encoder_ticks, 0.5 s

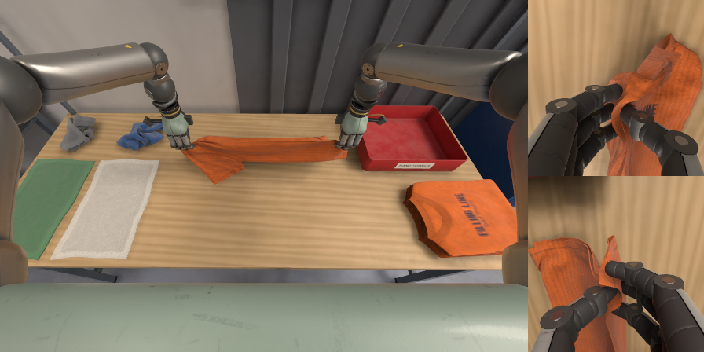R joints 96 30 -120 66 -66 15 -52, 643 -286 989, 0 0 -100, -100 0 0, 1, tips 0 -7 145, 23 -1 144, 0 11 147, -23 -1 144. L joints 94 30 -116 66 -69 13 -52, 639 281 987, -1 0 -100, 100 0 -1, 2, tips 0 13 145, 23 -3 146, 0 -6 148, -23 0 147. Torso joints 868. Base. Head 0 57. Camera 127 0 1580, 54 0 -84, 0 -100 0
3137,2385,683,2800,1292,2221,1458,1,0,-7,145,23,-1,144,0,11,147,-23,-1,144,3118,2390,724,2800,1264,2196,1454,2,0,13,145,23,-3,146,0,-6,148,-23,0,147,868,0,0,2048,2048,2700

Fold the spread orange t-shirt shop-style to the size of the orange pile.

3138,2391,680,2799,1293,2223,1451,0,0,7,137,23,-2,144,0,-1,144,-23,-3,143,3119,2397,723,2800,1264,2197,1447,0,0,-3,137,23,3,144,0,4,143,-23,7,143,868,0,0,2048,2048,2700
